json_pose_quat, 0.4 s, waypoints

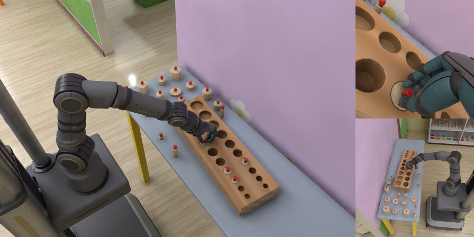R 474 -163 77, 0 1 -100, 96 -28 0, 11, tips 13 25 105, 21 49 106, 6 48 106. Base. Camera 38 -693 939, 35 58 -74, 83 -55 -4
{"arm": {"position": [0.474, -0.163, 0.077], "rotation": [0.005, -0.801, -0.599, -0.004], "gripper": 0.011, "thumb": [0.013, 0.025, 0.105], "index": [0.021, 0.049, 0.106], "middle": [0.006, 0.048, 0.106]}, "base": [0.000, 0.000, 0.000]}

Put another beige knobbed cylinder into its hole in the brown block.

{"arm": {"position": [0.461, -0.157, 0.094], "rotation": [0.004, -0.789, -0.614, -0.004], "gripper": 0.033, "thumb": [0.013, 0.016, 0.105], "index": [0.020, 0.062, 0.106], "middle": [0.006, 0.062, 0.106]}}
